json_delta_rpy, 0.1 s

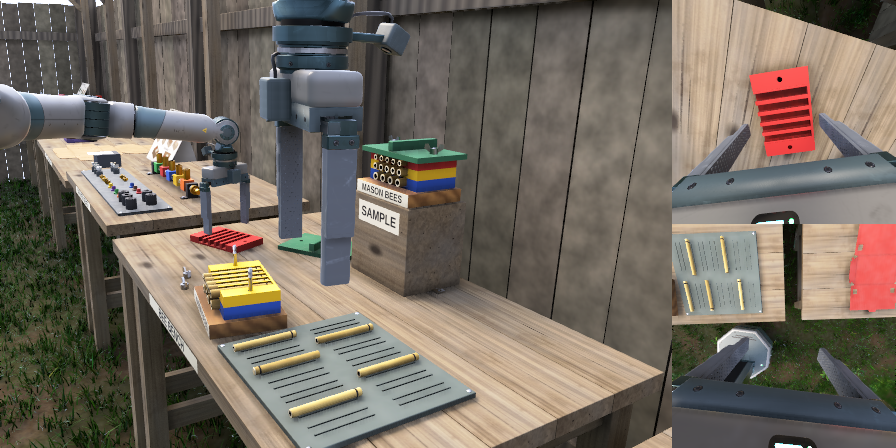R 482 -365 320, 0 0 -100, 0 -100 0, 128. L 580 679 47, 0 0 -100, 83 55 0, 128. Base. Camera 316 -871 495, 34 90 -28, 94 -35 2

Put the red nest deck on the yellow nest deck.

{"right": {"position": {"x": -0.1, "y": 1.2, "z": 0.4}}, "left": {"position": {"x": -0.2, "y": 1.2, "z": -0.8}}}
